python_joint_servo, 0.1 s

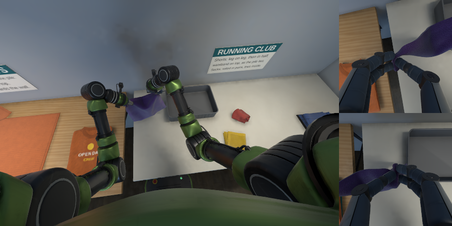R joints -21 21 102 31 -92 107, 608 19 1113, 38 0 -93, 9 -100 3, 1, tips 0 -7 142, 12 10 146, -12 11 146. L joints 7 9 119 44 -114 83, 546 199 1107, 41 0 -91, -24 -96 -11, 0, tips 0 8 143, 12 -9 145, -12 -9 145. Torso joints 762. Base. Camera 100 -6 1750, 48 -5 -88, -11 -99 0
right.servo_j([-0.360, 0.367, 1.783, 0.543, -1.598, 1.868])
right.gripper.move(0.001)
right.move_thumb(0.000, -0.007, 0.142)
right.move_index(0.012, 0.010, 0.146)
right.move_middle(-0.012, 0.011, 0.146)
left.servo_j([0.116, 0.162, 2.070, 0.761, -1.989, 1.448])
left.gripper.move(0.000)
left.move_thumb(0.000, 0.008, 0.143)
left.move_index(0.012, -0.009, 0.145)
left.move_middle(-0.012, -0.009, 0.145)
torso.move(0.762)
base.move(0.000, 0.000, 0.000)

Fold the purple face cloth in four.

right.servo_j([-0.362, 0.361, 1.772, 0.542, -1.583, 1.860])
right.gripper.move(0.000)
right.move_thumb(0.000, 0.000, 0.139)
right.move_index(0.012, 0.002, 0.142)
right.move_middle(-0.012, 0.001, 0.142)
left.servo_j([0.115, 0.152, 2.060, 0.755, -1.974, 1.433])
left.move_thumb(0.000, -0.001, 0.139)
left.move_index(0.012, -0.002, 0.142)
left.move_middle(-0.012, -0.002, 0.141)
torso.move(0.786)
